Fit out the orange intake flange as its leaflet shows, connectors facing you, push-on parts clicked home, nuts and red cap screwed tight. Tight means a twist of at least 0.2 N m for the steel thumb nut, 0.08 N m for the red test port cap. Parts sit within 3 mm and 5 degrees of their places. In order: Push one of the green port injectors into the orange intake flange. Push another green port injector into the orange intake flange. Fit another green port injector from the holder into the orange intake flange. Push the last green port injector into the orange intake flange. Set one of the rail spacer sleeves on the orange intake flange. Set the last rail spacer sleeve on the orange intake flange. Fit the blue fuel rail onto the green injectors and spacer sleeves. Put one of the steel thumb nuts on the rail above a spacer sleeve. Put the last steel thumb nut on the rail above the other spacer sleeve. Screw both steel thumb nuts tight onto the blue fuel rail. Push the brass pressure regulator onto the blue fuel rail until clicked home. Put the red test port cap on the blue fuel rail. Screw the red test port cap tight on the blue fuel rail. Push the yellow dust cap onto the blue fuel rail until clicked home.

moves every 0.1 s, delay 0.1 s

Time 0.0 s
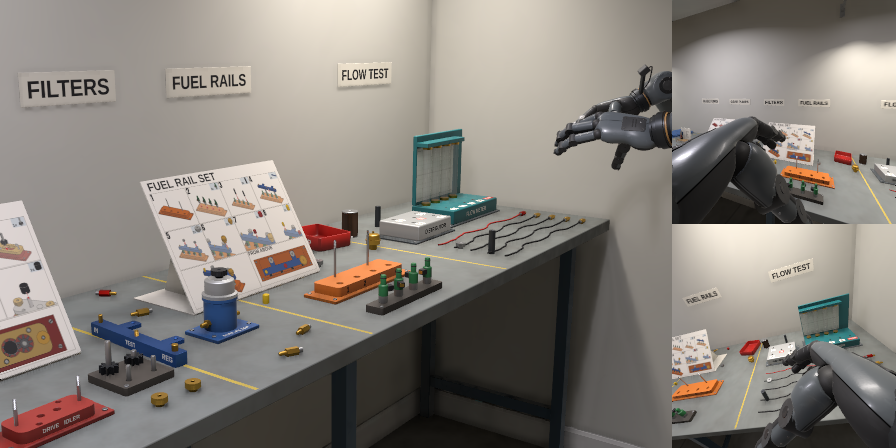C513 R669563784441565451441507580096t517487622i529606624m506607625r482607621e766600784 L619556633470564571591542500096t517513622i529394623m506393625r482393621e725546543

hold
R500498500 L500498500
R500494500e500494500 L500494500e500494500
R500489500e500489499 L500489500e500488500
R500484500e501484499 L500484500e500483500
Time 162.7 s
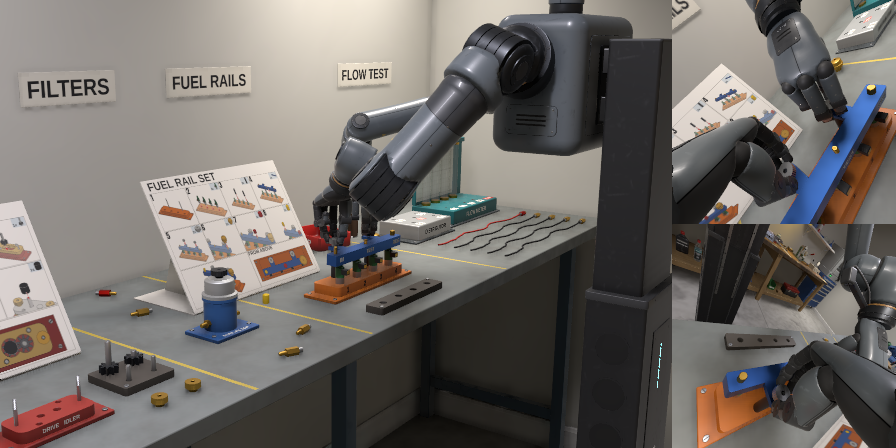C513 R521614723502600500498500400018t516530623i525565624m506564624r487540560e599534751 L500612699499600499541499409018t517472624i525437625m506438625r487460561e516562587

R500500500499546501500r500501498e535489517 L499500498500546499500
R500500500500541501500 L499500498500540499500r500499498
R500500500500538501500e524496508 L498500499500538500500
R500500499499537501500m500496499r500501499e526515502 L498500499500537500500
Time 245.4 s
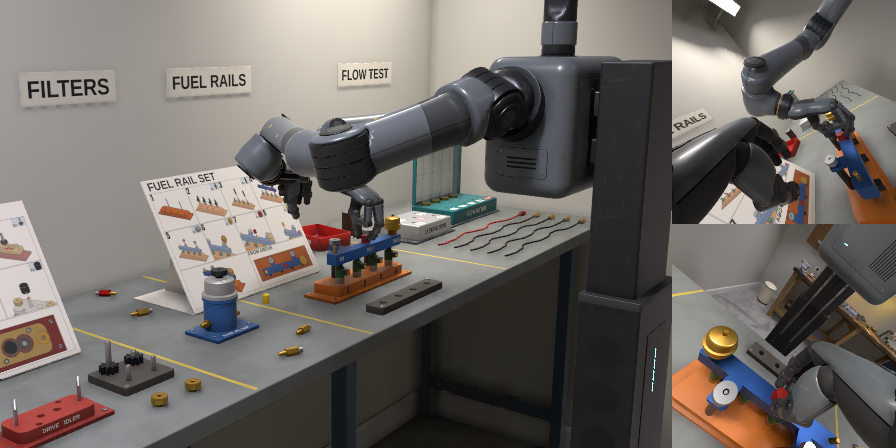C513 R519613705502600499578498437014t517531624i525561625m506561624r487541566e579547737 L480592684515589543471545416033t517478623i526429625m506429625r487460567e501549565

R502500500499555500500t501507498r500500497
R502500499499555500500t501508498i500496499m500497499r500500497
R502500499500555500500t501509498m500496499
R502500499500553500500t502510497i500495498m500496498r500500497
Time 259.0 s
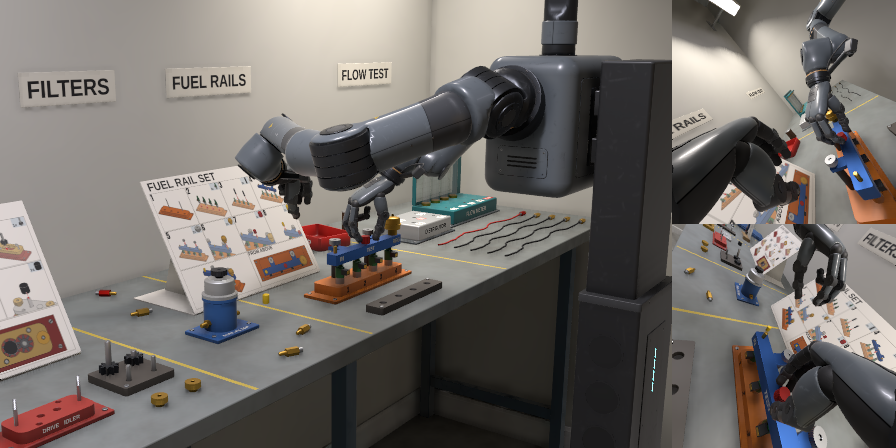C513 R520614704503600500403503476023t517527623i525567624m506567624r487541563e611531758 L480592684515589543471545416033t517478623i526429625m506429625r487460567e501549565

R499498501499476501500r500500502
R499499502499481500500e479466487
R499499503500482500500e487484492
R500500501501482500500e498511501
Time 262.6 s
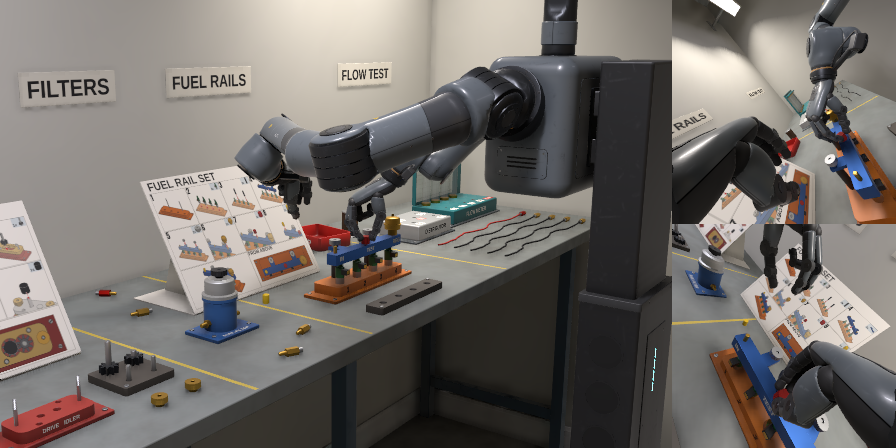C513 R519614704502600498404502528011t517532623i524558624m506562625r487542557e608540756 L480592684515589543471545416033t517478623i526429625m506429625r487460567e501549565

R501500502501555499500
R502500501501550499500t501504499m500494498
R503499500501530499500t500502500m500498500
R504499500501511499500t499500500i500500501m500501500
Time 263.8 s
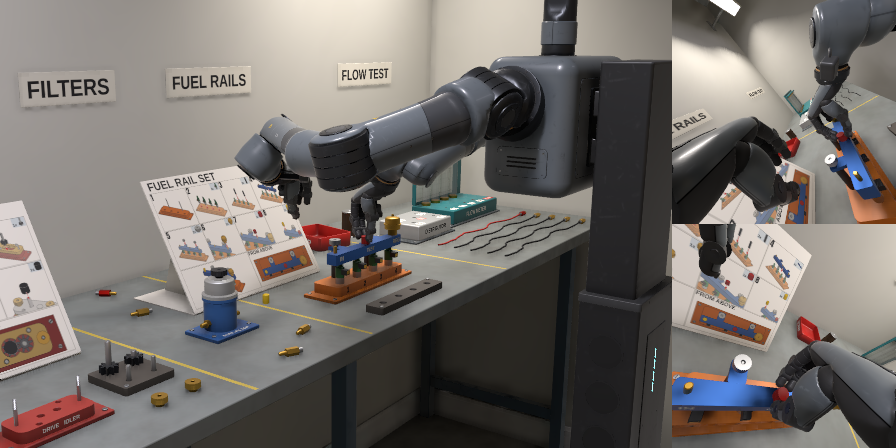C513 R518613704502600499454502589021t517528623i525563624m506568626r486543556e593552746 L480592684515589543471545416033t517478623i526429625m506429625r487460567e501549565

R502501500500452500500e531476522
R502500500500452500500i500499500
R501500500500452500500
R501500500499452500500e520472511
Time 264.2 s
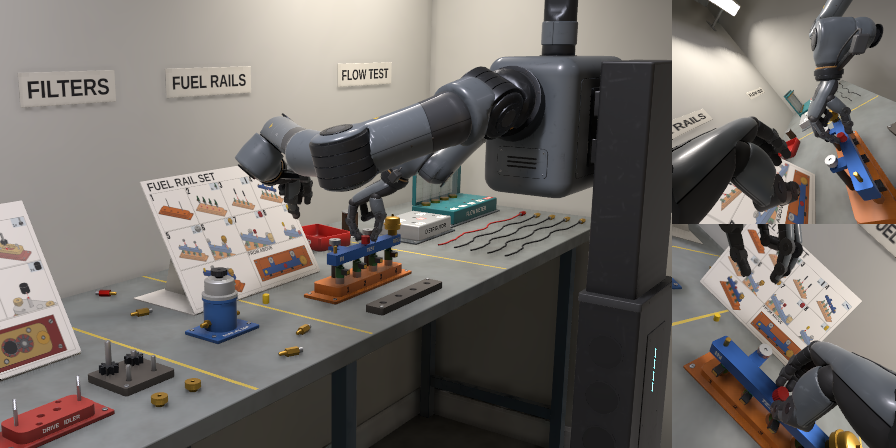C513 R519614704503600500408502540021t517528623i525564624m506569625r486543556e606542755 L480592685515589543471545416033t517478623i526429625m506429625r487460567e501549565

R501500500499452500500
R501499501499457500500
R500499501499465500500i500501500r500499501
R500499500499470500500t500499500i500502500r500498504
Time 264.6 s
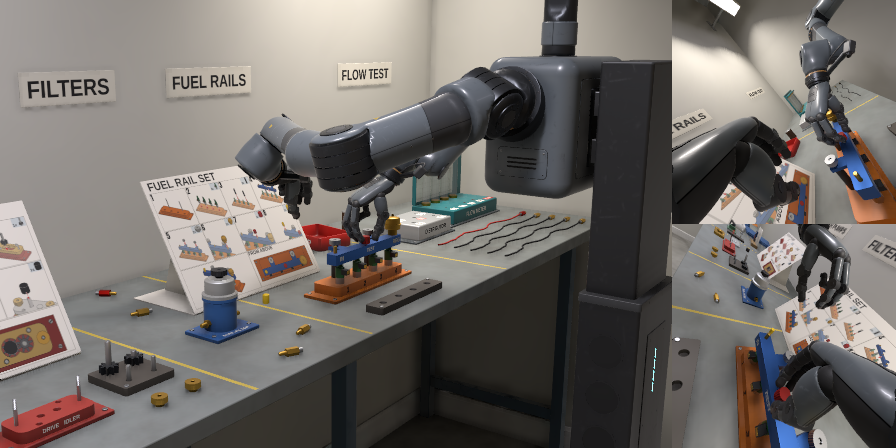C513 R520614704503600500404503472021t517528623i525563624m506569625r486543556e610529758 L480592684515589543471545416033t517478623i526429625m506429625r487460567e501549565

R499499501500473500500i500503500
R498499503500478501500m500499499r500499505e478464486
R499499501500481501500t500499500i500502500r500499505e491493495
R501500499500481500500r500499505e502518504
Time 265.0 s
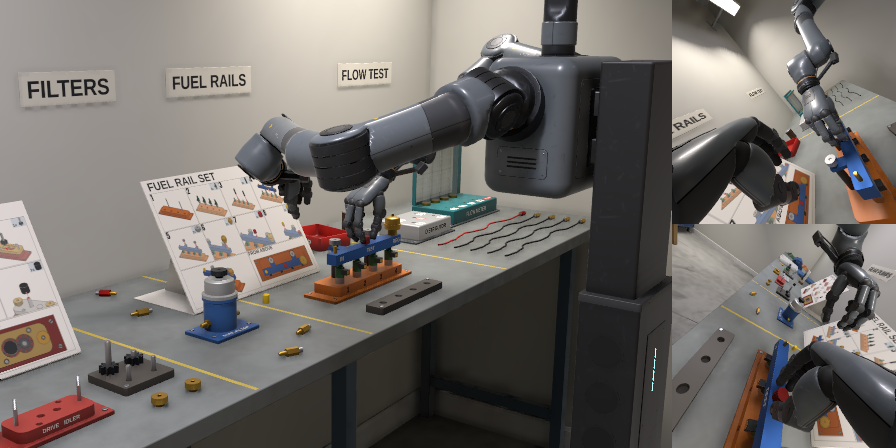C513 R519614705502600499423501436023t517528623i525565624m506568625r487541560e601513753 L480592684515589543471545416033t517478623i526429625m506429625r487460567e501549565

R502500500500481499500r500500504e506531507
R502501502500477499500t500503500i500497500m500496500r500500503
R501501502500467499500m500495500
R499499499500464500500t500503500
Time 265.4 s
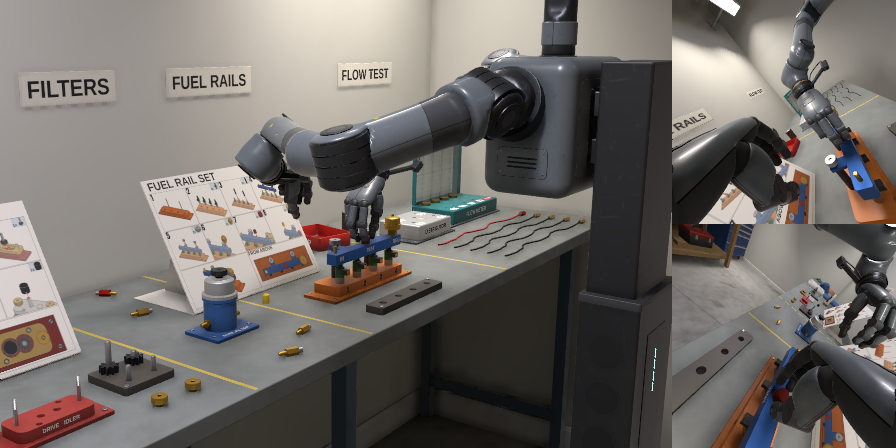C513 R520614705503600499446501416022t517527623i525566624m506567624r487540566e602523755 L480592685515589543471545416033t517478623i526429625m506429625r487460567e501549565

R499499498500477500500t500503501i500497501m500501500
Ri500497501m500502500
Rt500498500i500496500
Ri499494500
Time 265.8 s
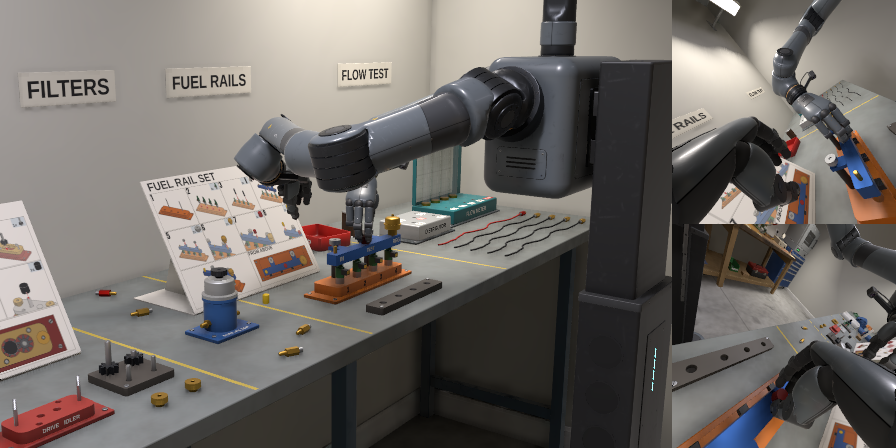C513 R519614704503600499478500402017t517530624i525562625m506565625r487540567e598530753 L480592684515589543471545416033t517478623i526429625m506429625r487460567e501549565

Ri499494500
Rt500504499i500499499m500499499
Rt502519495i499493496m500492497r500500498
Rt504531488i499487493m500486494r500500497
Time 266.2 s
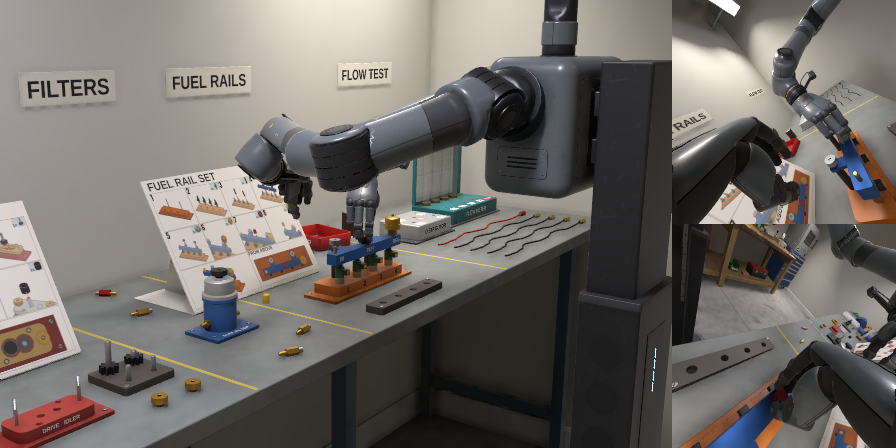C513 R520614704503600499478500403017t517528623i524558625m506565624r487540567e598530753 L480592684515589543471545416033t517478623i526429625m506429625r487460567e501549565

Rt503528489
R499500500500502500500t503528488i499485494m500489495r500500497
R499500499500510500500t502524491i499487495m500490496r500500497
R499499499500517501500t503525490i499486495m500489496
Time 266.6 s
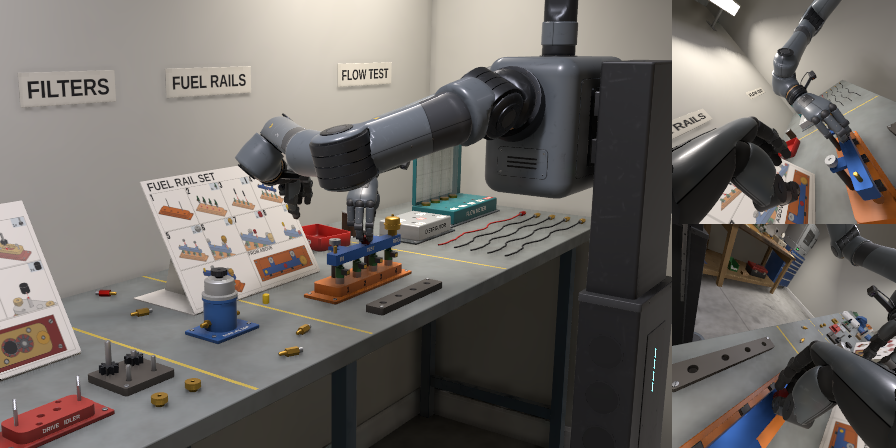C513 R520614705503600499476500403009t517534623i524558624m506562623r487540564e598530753 L481592685515589543471545416033t517478623i526429625m506429625r487460567e501549565

R499499500500520501500t504529487i499485494m500487494r500500497
R499500500500521500500t506533484i499484493m500485493e507484503
R498500500500521500500r500500497
R498500501500521500500t509535484i499483493m500482492
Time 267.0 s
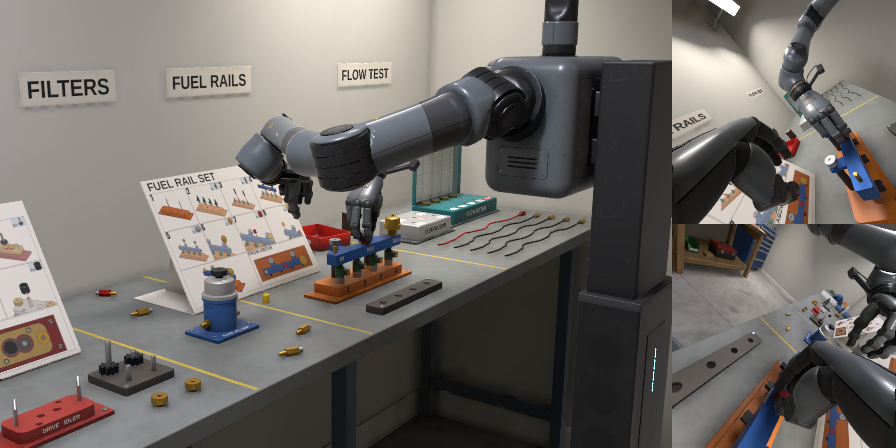C513 R520614704503600499450501413009t513534622i524556624m506562623r487540560e603525755 L481591684515589543471545416033t517478623i526429625m506429625r487460567e501549565

R498500501501521501500r500501498
R498500502501521501500
R498500502500520500500
R498500502499518500500t511535483m500482491r500501499
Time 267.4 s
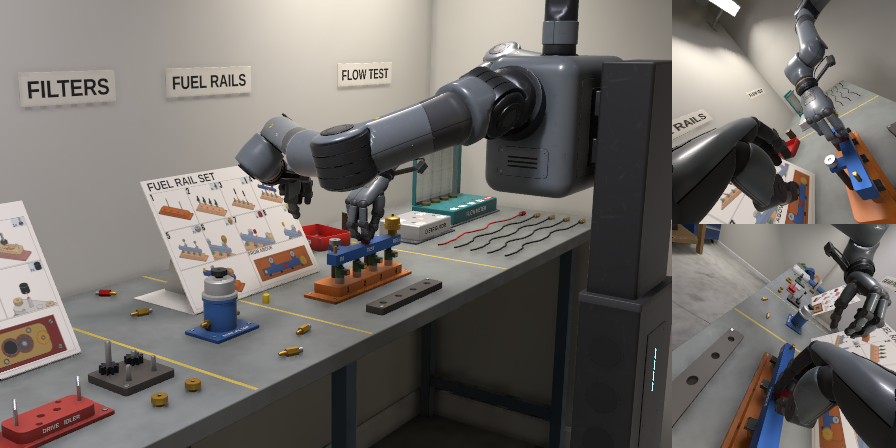C513 R520614704503600500426502433008t512534623i524555624m506562624r487541558e604517755 L481591684515589543471545416033t517478623i526429625m506429625r487460567e501549565

R498500502500511501500e508509504
Ri499488494m500481490r500501499
Ri499491496m500478489
Rt502529486i499488495r500501500
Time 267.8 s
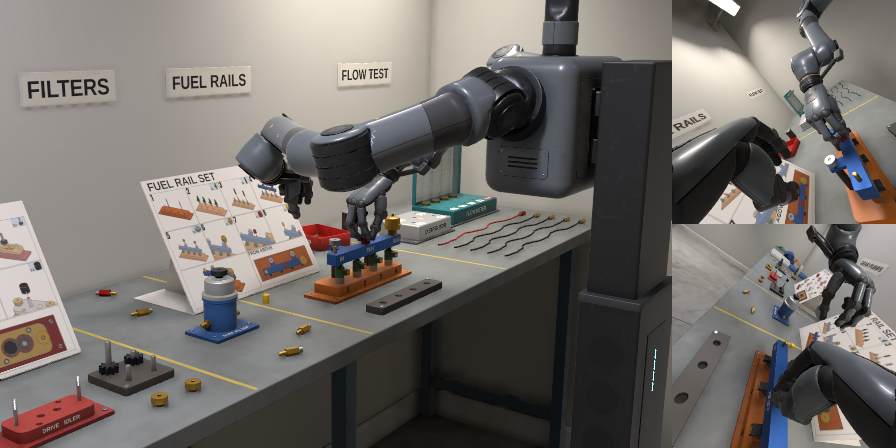C513 R520614703502600499416501446000t521539622i524550622m506562624r487542557e606520756 L481591684515589543471545416033t517478623i526429625m506429625r487460567e501549565

Rt500520492i499492496m500486494
R498499506t500505498i500498499m500497499r500499500
Rt500500499i500501500m500501500r500499500
R498499505t500499500i500502500m500502500
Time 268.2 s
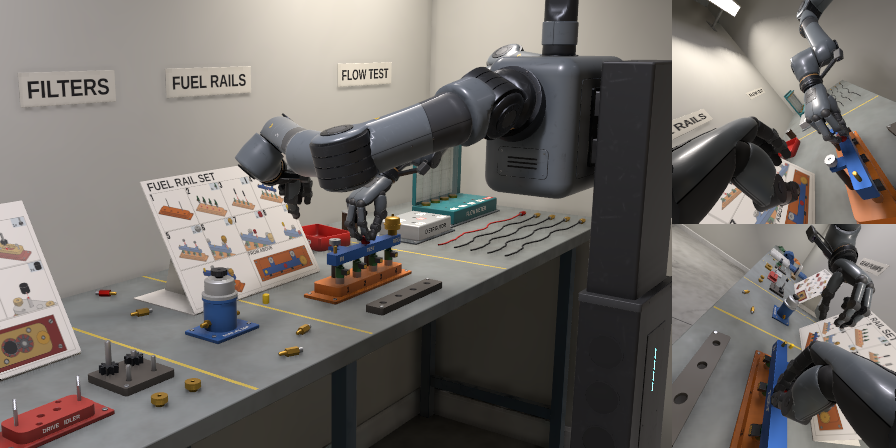C513 R520614703502600499416501446002t521538622i524550622m506563624r486542556e606520756 L480591684515589543471545416033t517478623i526429625m506429625r487460567e501549565

Rt500499500i500502500
Rt499498500i500503500m500502500
Rt498493500i501511501m500505499r500499502
Rt496490501i501516502m500507500r500499505
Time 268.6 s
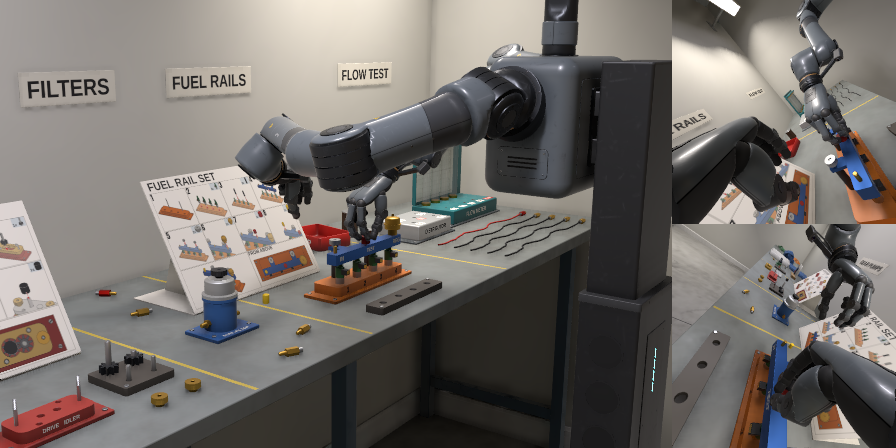C513 R520614704502600499416502446007t521535622i524552622m506566624r487542556e606519756 L481591684515589543471545416033t517478623i526429625m506429625r487460567e501549565

R497500503500494500500i502518502m500504500r500499505
R498501503500485499500t498496501i501513501m500500501r500499506e485484492
R499501501501480500500i500502500m500497500r500499505e491497496
R500500499500479500500t499500500i500497500m500496500r500500504e499518502
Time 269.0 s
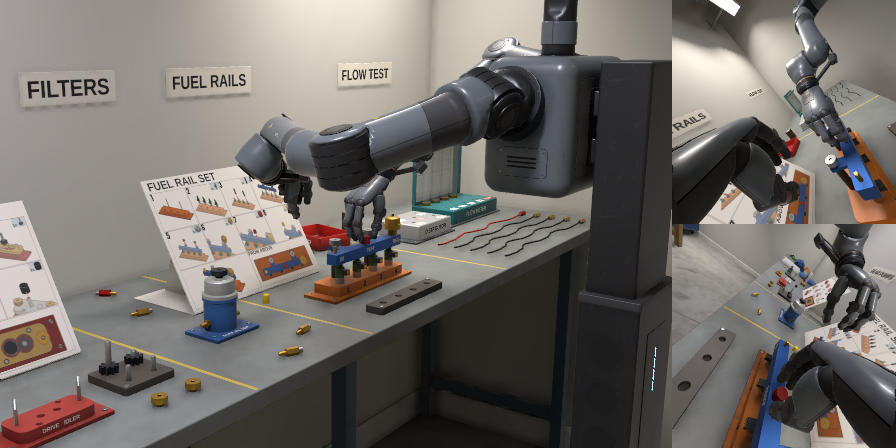C513 R519614705503600500425502434028t518526623i526571624m506570625r487540563e603515754 L480592685515589543471545416033t517478623i526429625m506429625r487460567e501549565

R502501499500476500500t499503500i500499500r500500503e502532504
R502501501500467500500t499505500i500497500m500495500e498542501 Le500500500
R501501501500459499500t500504500i500497500m500495500
R499499500499470500500t500504500m500495500
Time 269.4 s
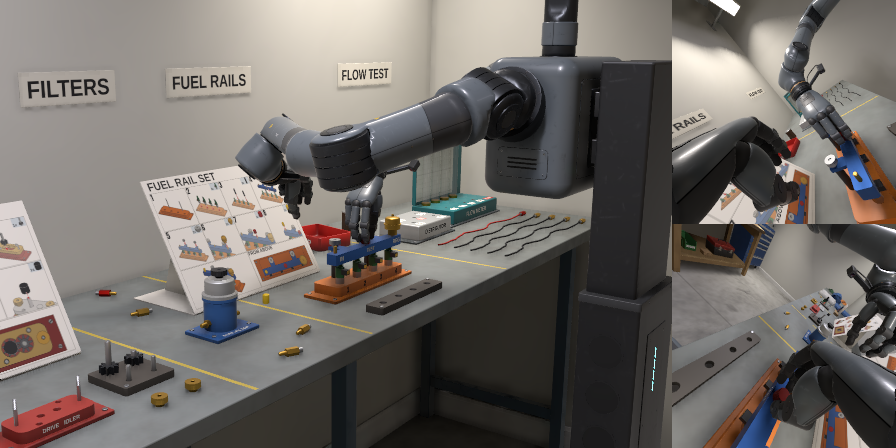C513 R520614705502600499460500408020t517530623i525568624m506565624r487540567e603528755 L481591685515589543471545416033t517478623i526429625m506429625r487460567e501549565

Rt500504500i500497500m500501500
Rt500499500i500497500m500502500
R501500500i500497501m500502500
Ri500496500
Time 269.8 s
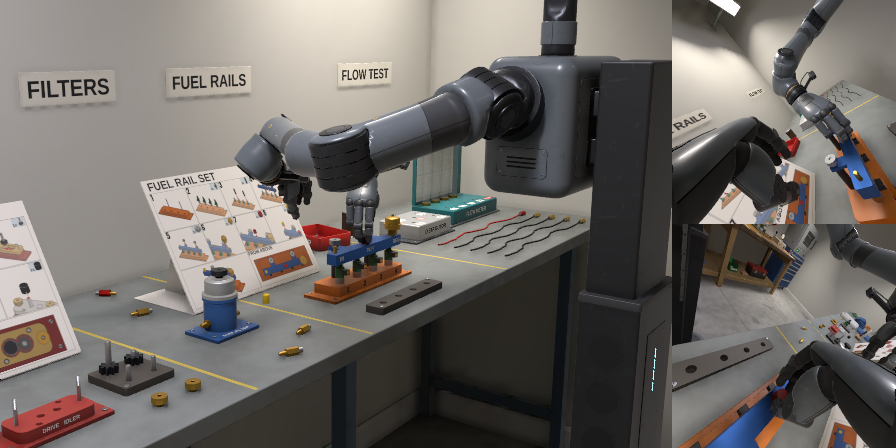C513 R520614704502600498477499403018t517530624i525564624m506565625r487540567e600533754 L480592684515589543471545416033t517478623i526429625m506429625r487460567e501549565

Ri500496500
Ri499494500
hold
Rt500504499i500499499m500498499
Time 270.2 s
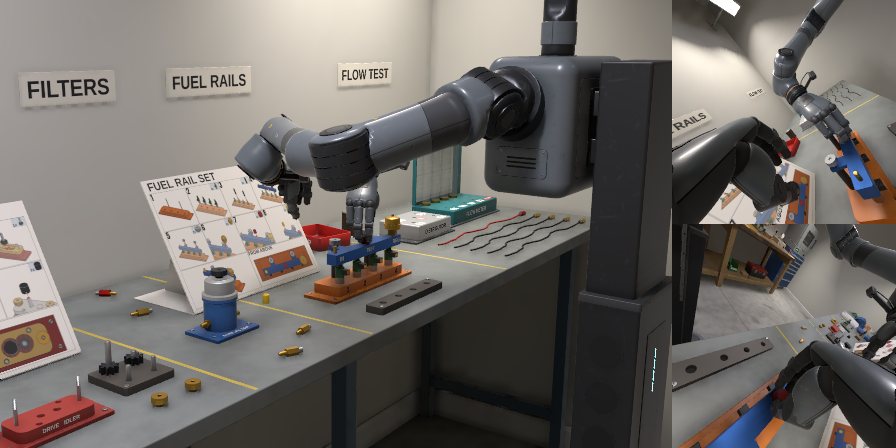C513 R520614704502600499477499403016t517529624i525559625m506565625r487540567e599533754 L480592684515589543471545416033t517478623i526429625m506429625r487460567e501549565

Rt501515496i500495498m500494498r500500498
R500500501500507500500t502519494i499493497m500492497r500500497
R500500500500516500500t502517495i499492497
R500499499500520500500t502519494i499489496m500492497r500500497
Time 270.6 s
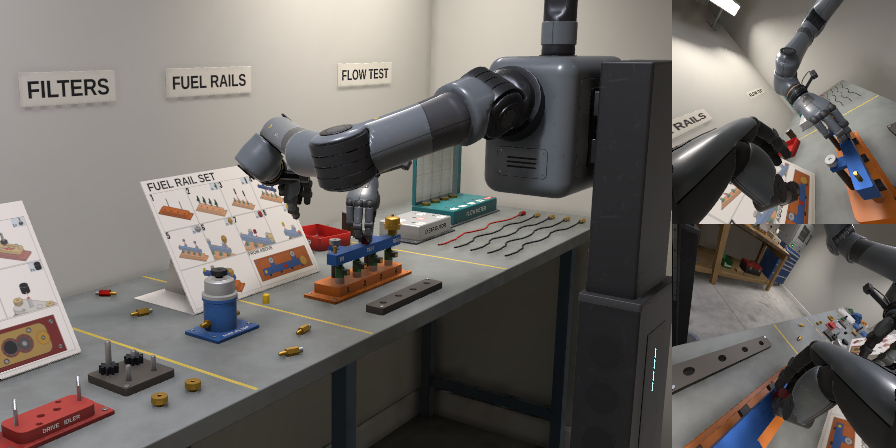C513 R520614705502600499470499405011t517533623i525559625m506562623r487540565e600533754 L480592685515589543471545416033t517478623i526429625m506429625r487460567e501549565

R500499499500520500500t503522492i499488495m500490496r500500497
R499500500501520500500t505526490i499487495m500488495r500500497e506484503
R499500500501520500500t506524491i499489496r500500497
R499500501500520500500t507526490i499489496r500500497
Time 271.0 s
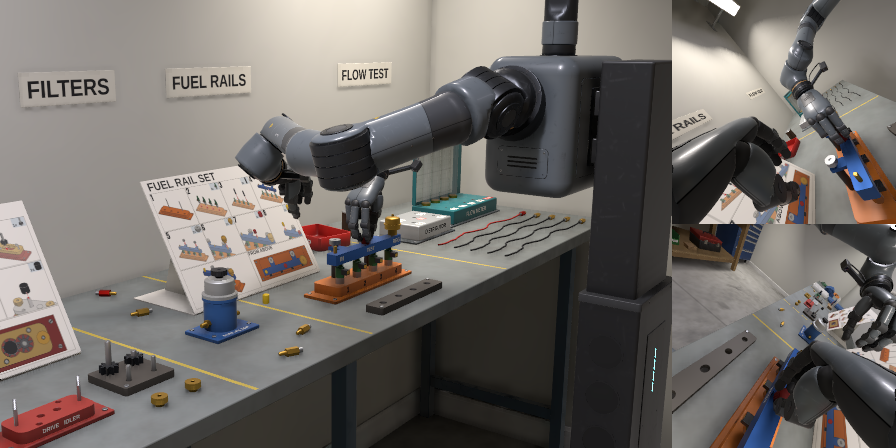C513 R520614704503600500442501418010t514533623i524557624m506562624r487540561e604528756 L481591684515589543471545416033t517478623i526429625m506429625r487460567e501549565

R499500501500521500500t508529487i499488495m500486493
R499500502500521500500t509533484i499487494m500484492r500501498
R498500502500520501500t508533483i499487494m500482491
R497499502500513501500t506533484i499487494m500480490r500501499
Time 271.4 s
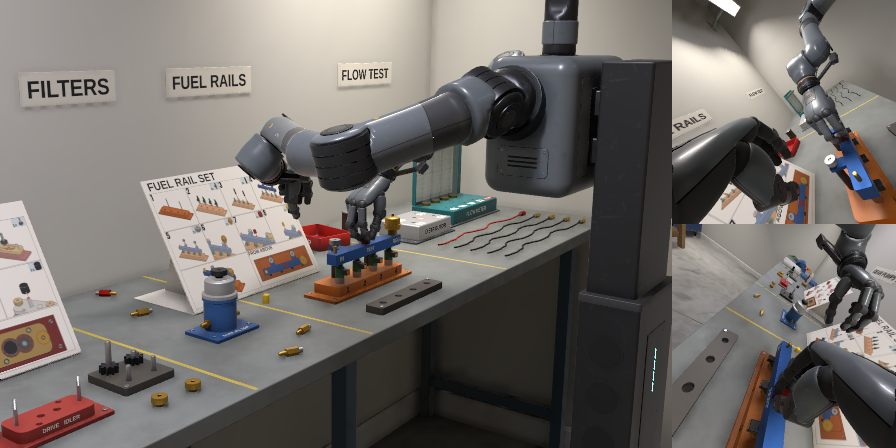C513 R520614704503600499421502439004t519537622i524552622m506563624r487541558e607523756 L481592684515589543471545416033t517478623i526429625m506429625r487460567e501549565

Rt501526487i499489495r500501499
R497500505
R497500505501501500500t500526487i499488495m500479490r500501499
hold
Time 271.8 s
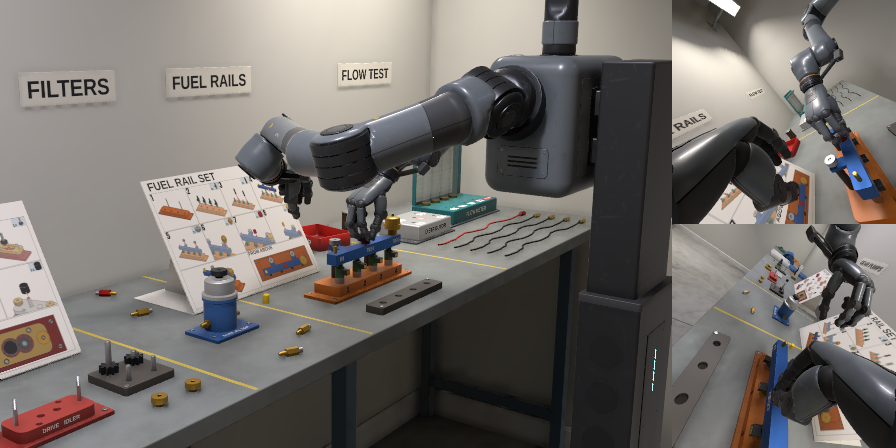C513 R520614703502600499416501446000t521540621i524551622m506562624r487542557e609525757 L480591684515589543471545416033t517478623i526429625m506429625r487460567e501549565

hold
R498499506t499522490i499490496m500483492
Rt499509497i500496498m500493497
Rt500499500i500501500m500500499
Ri500502500m500501500
Rt500499500i500502500m500501500
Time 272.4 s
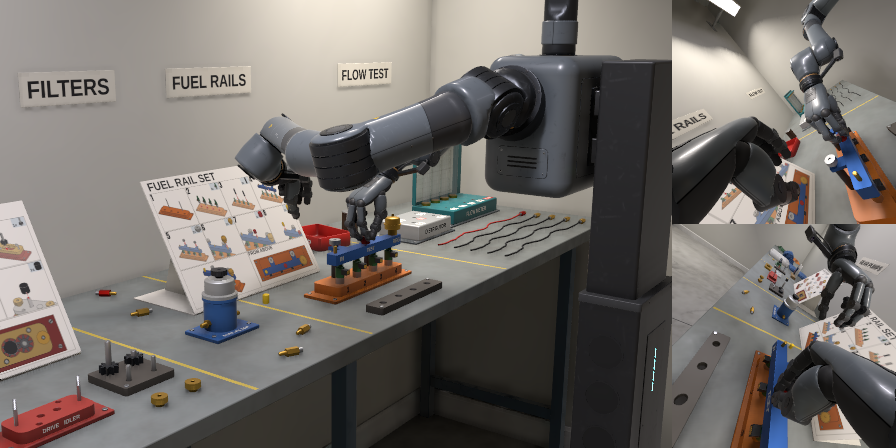C513 R520614703503600499416501446002t521538622i524551622m506563625r486542557e609525757 L480592684515589543471545416033t517478623i526429625m506429625r487460567e501549565

Rt499498500i500502500m500501500
Rt499494500i501507500m500504499r500499501
R498500504501493500500t496490501i501513501m500506499r500499505
R498501504501482500500t495489501i501516502r500498506
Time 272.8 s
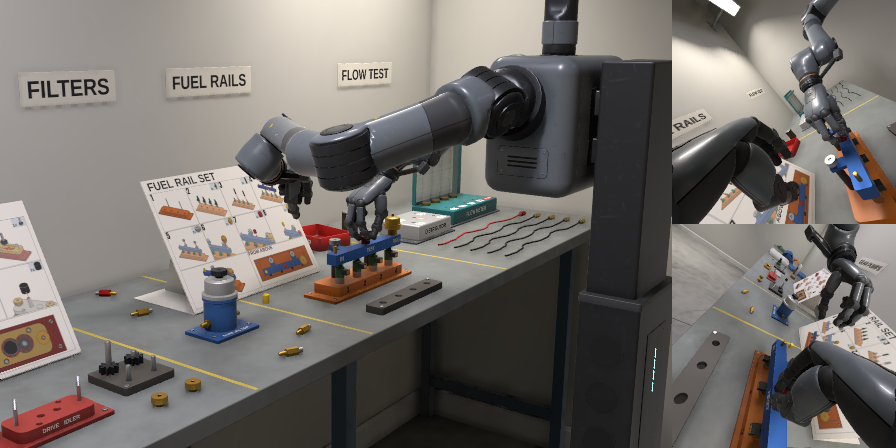C513 R520614704502600499416501446008t521536622i524554622m506566625r487542557e609525757 L480592684515589543471545416033t517478623i526429625m506429625r487460567e501549565

R498502504501476500500t497494501i501515502m500501500r500498506e487494495
R499502501500473500500t498500501i501506502m500499501r500499506e494520499
R500501499500466499500t499505501i500498501m500496501e496539499
R501499501500457499500m500496500
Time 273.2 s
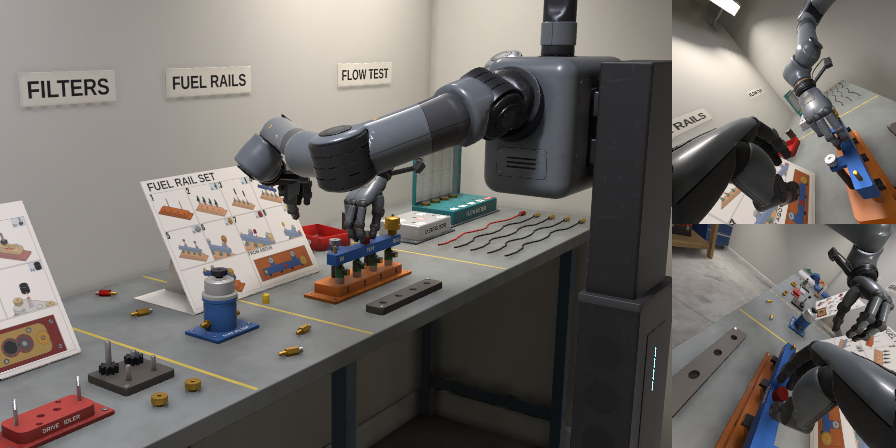C513 R519614705502600500438501422027t517527623i526571625m506570624r487540564e605525756 L480592684515589543471545416033t517478623i526429625m506429625r487460567e501549565

R501499500499466500500t500505500i499493500m500495500
R500499499499485500500t500505500i499494500m500495500
Rt500500499i499493500m500495500
Rt500500499i499493500m500495500
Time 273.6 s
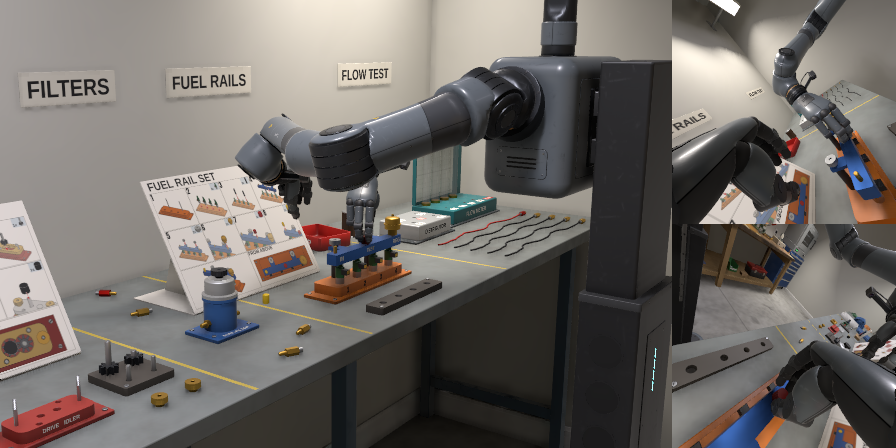C513 R520614705502600498478499403017t517531624i525564625m506564625r487540567e600535754 L480592685515589543471545416033t517478623i526429625m506429625r487460567e501549565

Ri499493500m500494500
Ri499493499m500500499
Rt501510497i500494497m500495497r500500499
Rt503525491i499488494m500489494r500500497
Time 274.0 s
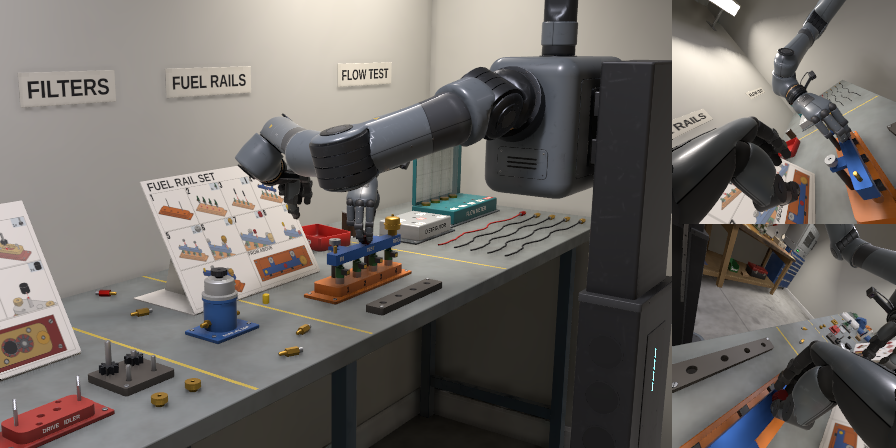C513 R520614704503600498478499403013t516529623i524558626m506561625r487540567e600535754 L480592684515589543471545416033t517478623i526429625m506429625r487460567e501549565

Rt504532487i499485493m500485493
Rt503526490i499487495m500488495r500500497
R499500500500506500500r500500497
R499500500501514500500r500500497
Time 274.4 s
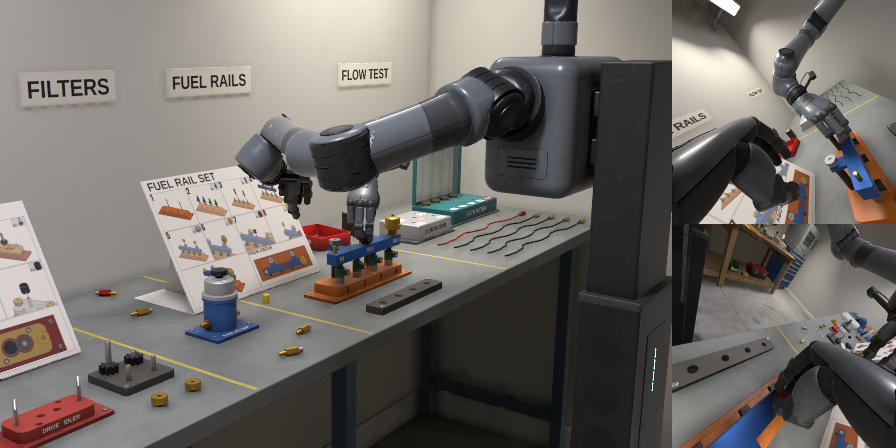C513 R520614704503600499478499403009t516533623i524557624m506561624r487540564e600535754 L480592684515589543471545416033t517478623i526429625m506429625r487460567e501549565

R500500500501519500500t504527489i499486494m500486494r500500497
R499500500500521500500t505531486i499484493m500484492r500500497
R499500501500521500500t507534484i499483492m500481490
R499500502500521501500r500501498e507485503
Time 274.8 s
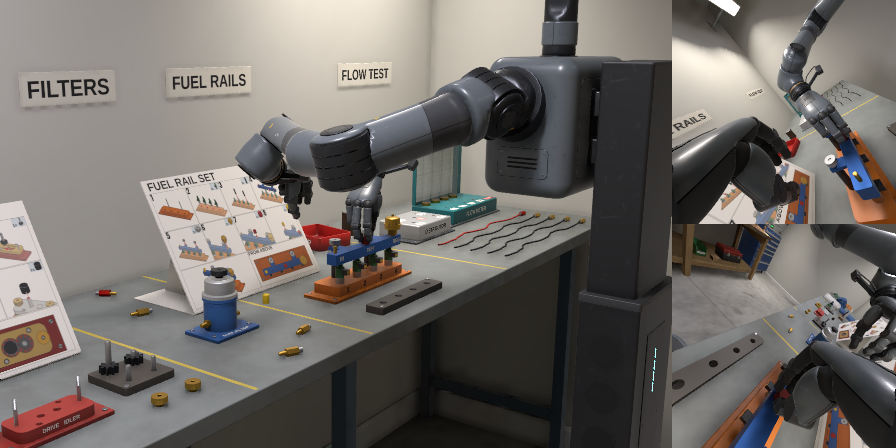C513 R520614704503600499454501411009t515533623i524556624m506561625r487540560e605532756 L481592684515589543471545416033t517478623i526429625m506429625r487460567e501549565

R499500502501521501500i499485493
R498500502501521500500m500480490r500501499
R498500503500520500500
R498500503500520501500t511534483i499488494r500501499
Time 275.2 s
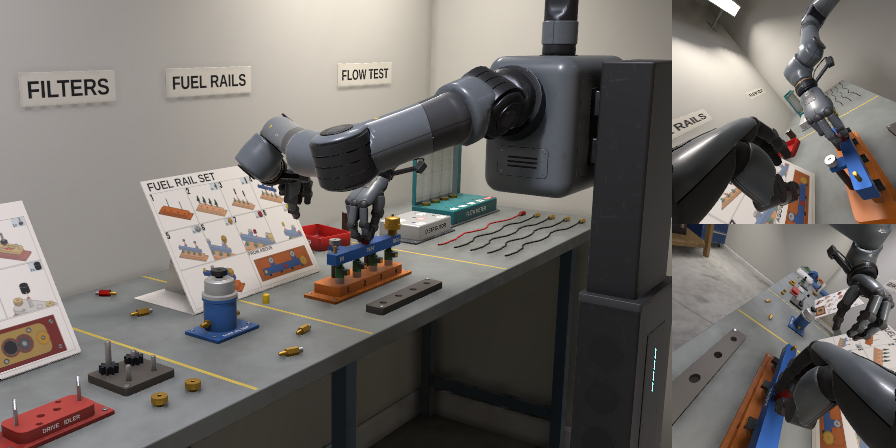C513 R520614704503600500429502430008t512533622i524553623m506562625r487541558e608527757 L480592684515589543471545416033t517478623i526429625m506429625r487460567e501549565

R498500503500515501500
R497500504500508500500t511534484i499491496m500478489r500501499
Ri499492498m500476488r500501499
Rt502527487i499488495
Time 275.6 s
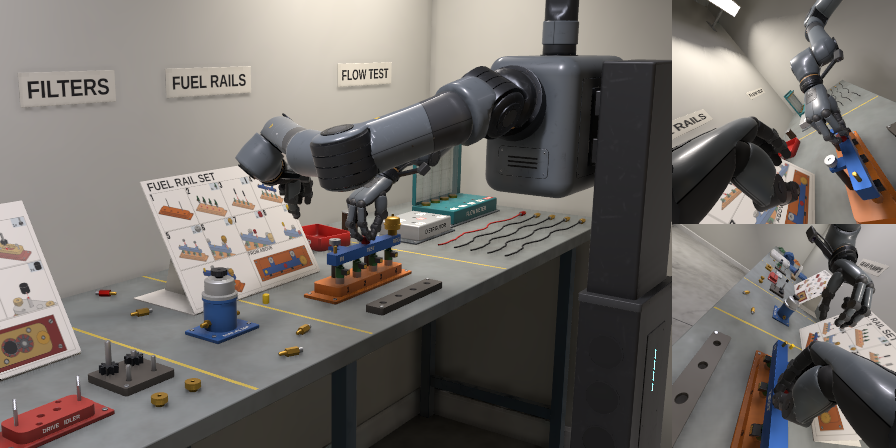C513 R520614703502600499416501446001t520539621i524549621m506562625r487542557e611529758 L481591684515589543471545416033t517478623i526429625m506429625r487460567e501549565

Rt501525489i499488495m500479490
R498500506501500500500t500512496i500495498m500490496
R498499507t500501500i500501500m500501500
Rt500500499i500502500m500502500
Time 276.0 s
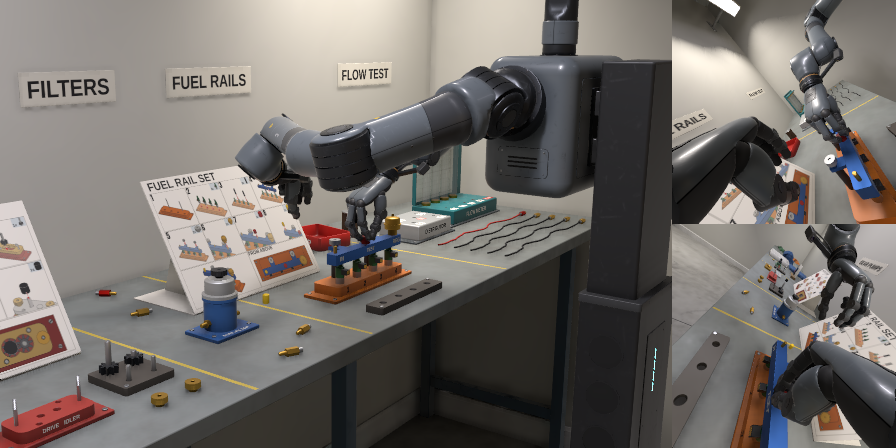C513 R520614703502600499416501446001t520538622i524549622m506562625r486543556e611529758 L480591684515589543471545416033t517478623i526429625m506429625r487460567e501549565

R498500506t500499499i500503500m500502499
Rt499499499i500503500m500501499
Rt499497500i500504500m500503499
Rt497492501i501513501m500505499r500499505
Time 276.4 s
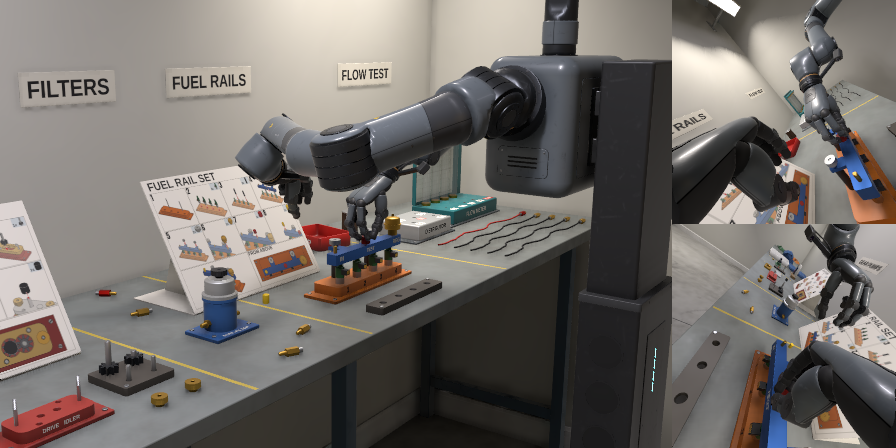C513 R520614704502600499416501446006t521536621i524552622m506566625r486543556e611529758 L481591684515589543471545416033t517478623i526429625m506429625r487460567e501549565

R497500504501495500500t496489502i502517502
R497501504501483500500t497493502i502518503m500501500r500499505
R498502502501473500500i501513501m500498500r500499505e485492495 Le500501500
R499501500500469500500t499503500i500501500r500499506e491514497
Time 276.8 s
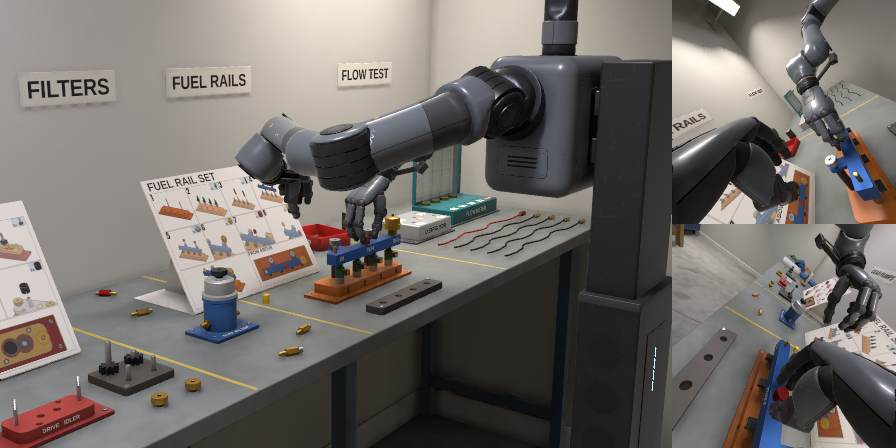C513 R520614705502600500426502433027t517526623i526570624m506570624r487542562e608526757 L480592685515589543471545416033t517478623i526429625m506429625r487460567e501549565

R501501499500463499500t500506500i500496500m500495500e492534496
R502500500500458499500i500496500
R501499499499469500500t500504500i500496500m500495500
R499499499499487500500t500503500i500496500m500495500
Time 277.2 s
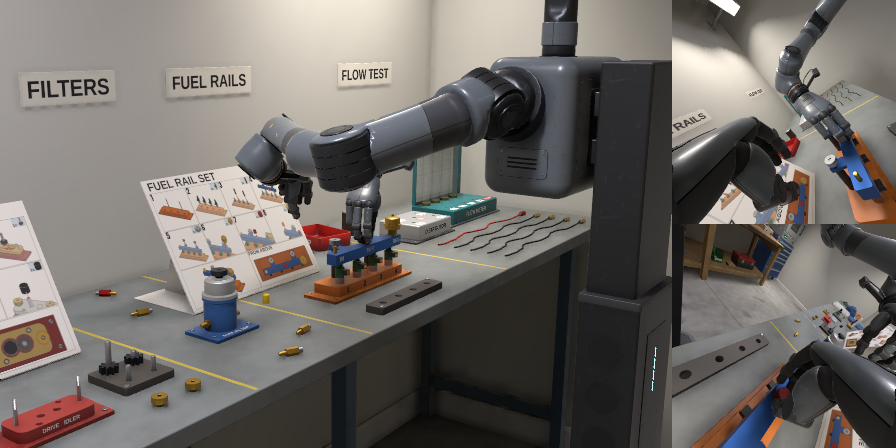C513 R520614705502600499472500404019t517531624i526569624m506565624r487541567e603536755 L481592685515589543471545416033t517478623i526429625m506429625r487460567e501550565

Rt500499500m500495500
Ri500496500m500498500
Ri500496500m500501500
Ri500496500
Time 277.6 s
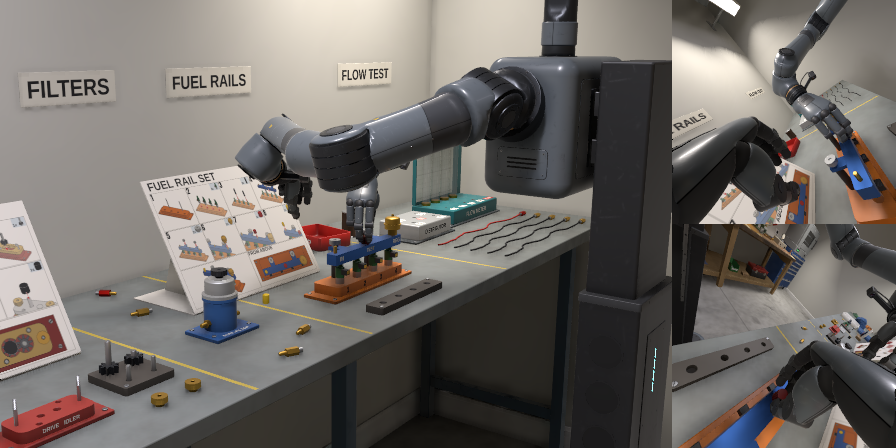C513 R520614704502600499478499403016t517530624i525564624m506561625r487541567e601537754 L480592684515589543471545416033t517478623i526429625m506429625r487460567e501550565

Ri500496500
Ri500496500
Ri500495500
Rt500505499i500499499m500497499
R500500500500507500500t501516496i500494498m500493497r500500497
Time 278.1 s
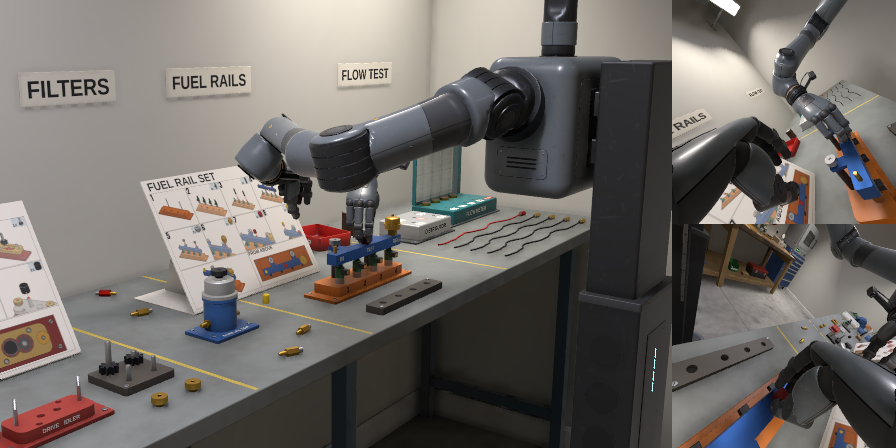C513 R520614704502600499478499403015t517530624i525560625m506563625r487541567e601537754 L480592684515589543471545416033t517478623i526429625m506429625r487460567e501550565

R500500500500515500500t501519494i499493497m500491496
R501500500500519500500t502519494i499492497r500500497
R501499500500520500500t503522492i499490496m500490496r500500497
R500500500500521500500t504525490i499489495m500487494r500500497
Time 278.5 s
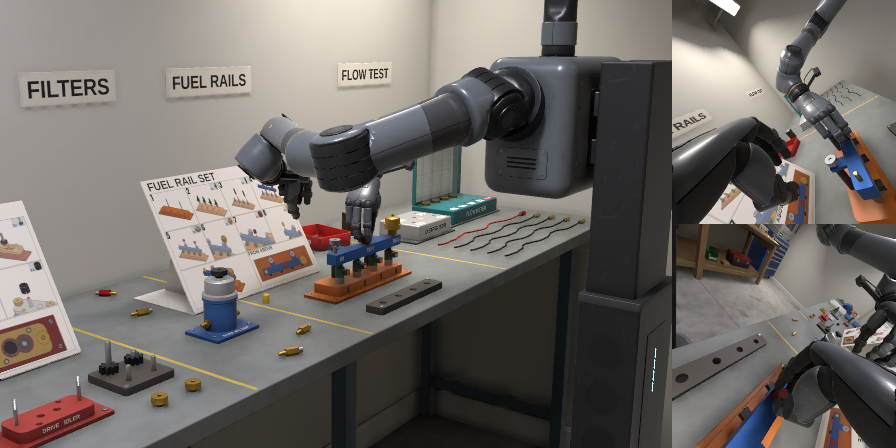C513 R520614705503600499460500408011t516533623i525559624m506562624r487541564e604535755 L480592684515589543471545416033t517478623i526429625m506429625r487460567e501550565

R499500500501521500500t505526489i499488495m500485493r500500497e509488504
R499500501501520500500t507529487i499487495m500484492r500500497
R499500501500520501500t508532484i499486494m500482491
R499500502500521501500t510534483m500481490r500501497
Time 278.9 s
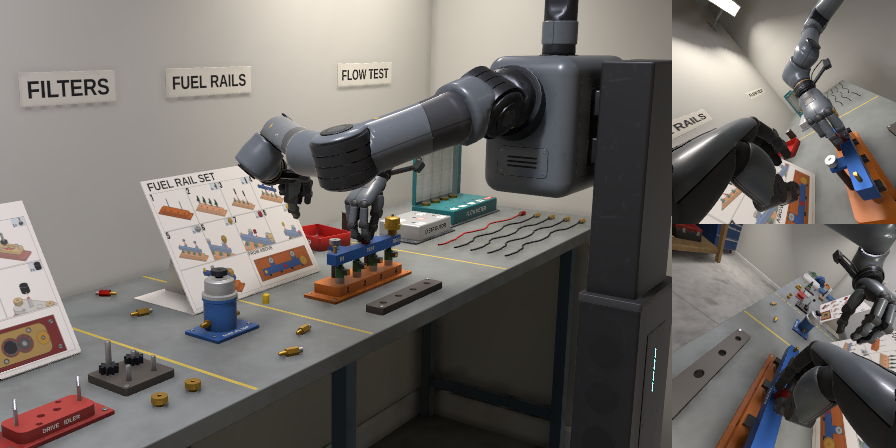C513 R520614704503600500434502425009t513534623i524557623m506562624r487541560e608531757 L481591684515589543471545416033t517478623i526429625m506429625r487460567e501549565

R498500502500521500500m500480490
R498499502500514500500i499488495r500501498e505505501
hold
R497500505501502500500t501526488i499490496m500477489r500501499
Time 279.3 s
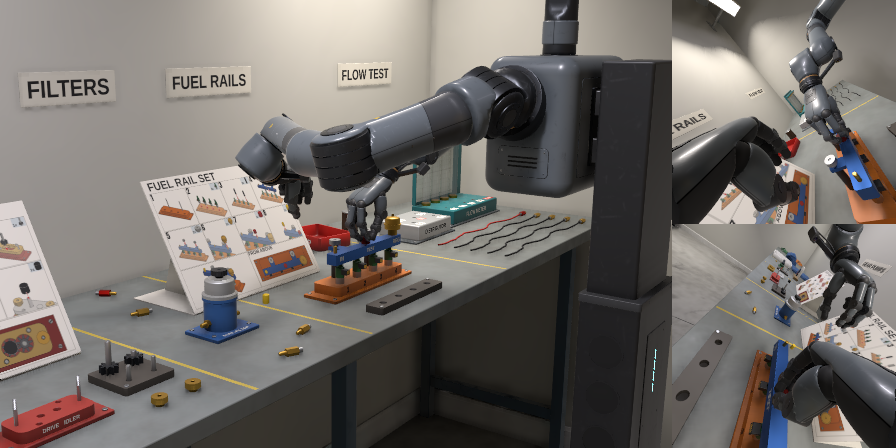C513 R520614703502600499417501445000t521540621i524551621m506563625r487542557e612532758 L481591684515589543471545416033t517478623i526429625m506429625r487460567e501549565

hold
hold
R498500506t500524489m500480491
R498499506t500510496i500496498m500491496
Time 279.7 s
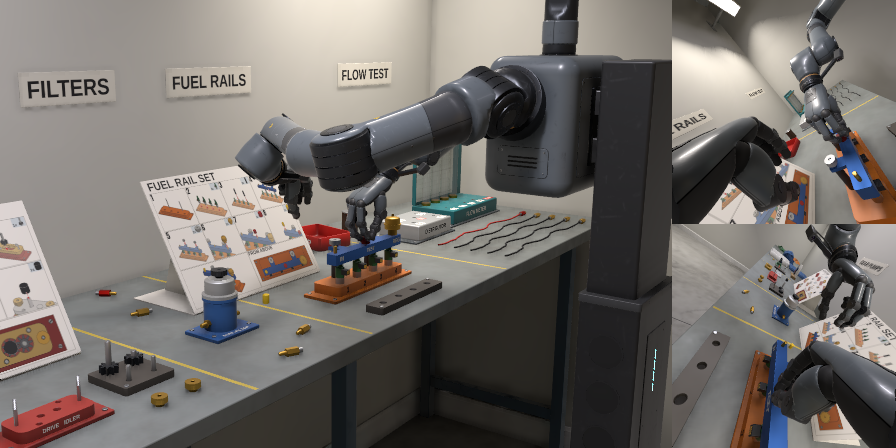C513 R520614703502600499416501446000t521540622i524551622m506562625r486543557e612533758 L480591684515589543471545416033t517478623i526429625m506429625r487460567e501549565

Rt500500499i500501500m500500499
Rt500499499m500501499
Rt500499499i500502500m500501499
Rt499498500i500502500m500501500
